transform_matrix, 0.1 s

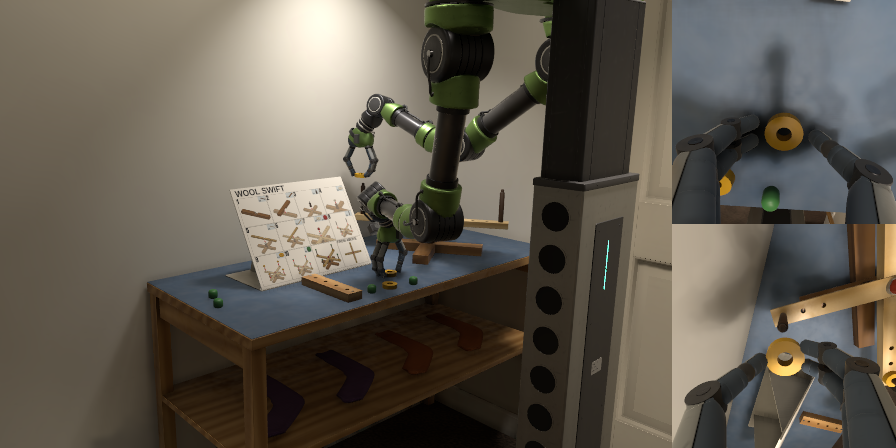R 771 -143 1066, 0 0 -100, -92 -40 0, 35, tips 0 -26 145, 12 25 147, -12 25 146. L 464 17 819, 0 0 -100, 0 -100 0, 54, tips 0 36 146, 12 -35 147, -12 -35 147. Base. Camera -791 1313 1351, 74 -64 -21, -65 -76 0
right matrix: 0.397 -0.918 0.003 0.771 -0.918 -0.397 0.000 -0.143 0.001 -0.003 -1.000 1.066; gripper: 0.035; thumb: 0.000 -0.026 0.145; index: 0.012 0.025 0.147; middle: -0.012 0.025 0.146
left matrix: 1.000 0.000 -0.003 0.464 0.000 -1.000 0.000 0.017 -0.003 0.000 -1.000 0.819; gripper: 0.054; thumb: 0.000 0.036 0.146; index: 0.012 -0.035 0.147; middle: -0.012 -0.035 0.147
base: 0.000 0.000 0.000

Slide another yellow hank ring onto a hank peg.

right matrix: 0.397 -0.918 0.003 0.771 -0.918 -0.397 0.001 -0.144 0.001 -0.003 -1.000 1.066; gripper: 0.020; thumb: 0.000 -0.017 0.143; index: 0.012 0.018 0.145; middle: -0.012 0.019 0.145
left matrix: 1.000 0.000 -0.003 0.464 0.000 -1.000 0.000 0.017 -0.003 0.000 -1.000 0.818; gripper: 0.046; thumb: 0.000 0.031 0.146; index: 0.012 -0.030 0.147; middle: -0.012 -0.030 0.147
